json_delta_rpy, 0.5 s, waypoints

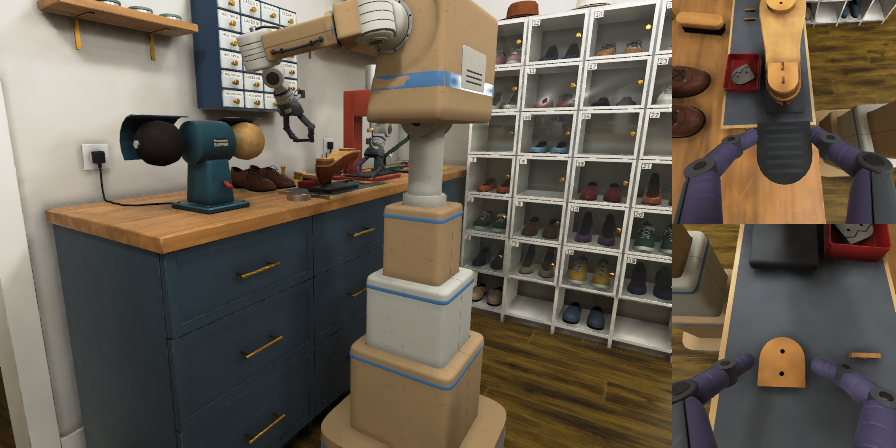R 435 -378 946, 1 57 -82, 100 -1 0, 54, tips 0 -37 140, 0 34 137. L 434 34 1108, 0 -57 -82, -100 0 0, 47, tips 0 32 145, 0 -32 146. Base. Camera -494 1155 1135, 56 -80 -22, -82 -58 0

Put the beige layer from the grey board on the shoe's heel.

{"right": {"position": {"x": 0.6, "y": -0.2, "z": -12.6}, "rotation": {"roll": -0.1, "pitch": 0.0, "yaw": -0.1}, "grip": 0.46, "thumb": {"thumb_x": 0.0, "thumb_y": -1.5, "thumb_z": -1.9}, "index": {"index_x": 0.0, "index_y": 3.0, "index_z": 1.3}}, "left": {"position": {"x": 0.1, "y": -0.1, "z": 0.0}, "grip": 0.25, "thumb": {"thumb_x": 0.0, "thumb_y": -30.6, "thumb_z": -11.4}, "index": {"index_x": 0.0, "index_y": 43.9, "index_z": -20.0}}}
